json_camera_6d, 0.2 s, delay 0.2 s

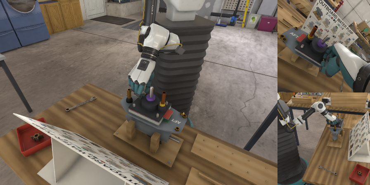R 19 12 591, -1 80 60, -51 51 -69, 3, tips 18 33 106, 18 59 108, 6 43 74, -10 40 66, -22 39 60. Base. Camera 562, 1 -79 -61
{"arm": {"position": [0.019, 0.012, 0.591], "rotation": [0.861, 0.313, -0.401, -0.509, 0.514, -0.690], "gripper": 0.003, "thumb": [0.018, 0.033, 0.106], "index": [0.018, 0.059, 0.108], "middle": [0.006, 0.043, 0.074], "ring": [-0.010, 0.040, 0.066], "little": [-0.022, 0.039, 0.060]}, "base": [0.000, 0.000, 0.000]}

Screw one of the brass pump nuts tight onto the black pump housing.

{"arm": {"position": [0.021, 0.011, 0.592], "rotation": [0.351, 0.575, -0.739, -0.936, 0.201, -0.287], "gripper": 0.000, "thumb": [0.018, 0.040, 0.103], "index": [0.019, 0.053, 0.105], "middle": [0.006, 0.043, 0.070], "ring": [-0.010, 0.040, 0.062], "little": [-0.020, 0.039, 0.057]}, "base": [0.000, 0.000, 0.000]}
